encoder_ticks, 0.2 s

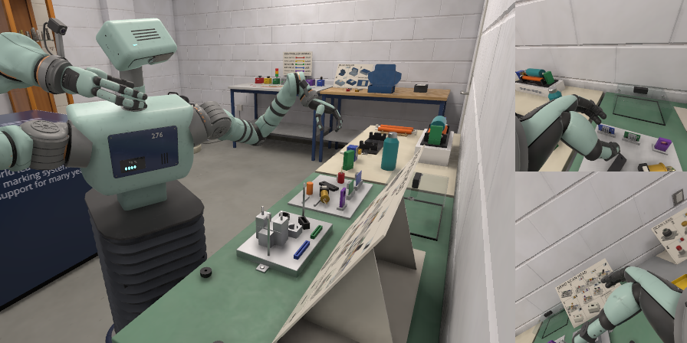R joints 84 82 -21 133 108 -66 143, 400 -75 400, 3 95 -30, 98 -8 -16, 81, tips 13 -10 103, 18 89 104, 3 90 105. L joints -26 53 84 124 114 -110 102, 272 569 214, 55 -34 -77, -45 -89 8, 42, tips 13 -12 104, 20 -66 105, 5 -67 105. Torso joints 186. Base. Camera 1022 -229 469, -78 52 -36, 56 83 -2
3001,2977,1811,3567,3273,1302,3675,81,13,-10,103,18,89,104,3,90,105,1747,2655,3004,3457,3344,797,3209,42,13,-12,104,20,-66,105,5,-67,105,186,0,0,2048

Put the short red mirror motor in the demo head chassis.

3000,2977,1811,3567,3273,1303,3675,81,13,-10,103,18,89,104,3,90,105,1747,2649,2978,3458,3306,793,3195,42,13,-12,104,20,-67,105,5,-67,105,186,0,0,2048
